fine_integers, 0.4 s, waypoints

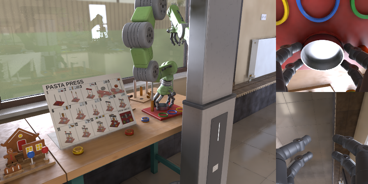R 533 -512 378, -2 -27 -96, 100 -8 0, 39, tips 18 -28 147, 18 27 147, -18 27 146, -18 -27 146. L 239 -44 36, 23 -5 -97, 19 98 0, 77, tips 19 48 146, 18 -45 146, -18 -45 147, -18 46 147. Base. Camera -673 883 509, 75 -60 -28, -63 -78 -2
53283,-51209,37780,21644,19932,-2925,3898,1842,-2756,14673,1842,2742,14677,-1842,2689,14634,-1842,-2703,14649,23941,-4449,3578,2712,28922,-350,7655,1867,4773,14627,1842,-4483,14622,-1842,-4486,14686,-1842,4619,14693,0,0,0

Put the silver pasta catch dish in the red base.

53283,-51192,37791,21643,19931,-2928,3884,1842,-2750,14675,1842,2728,14678,-1842,2727,14706,-1842,-2660,14661,23966,-4438,3869,2702,28912,-370,9122,1869,5148,14625,1842,-5583,14622,-1842,-5086,14686,-1842,5119,14693,-1,-23,-3
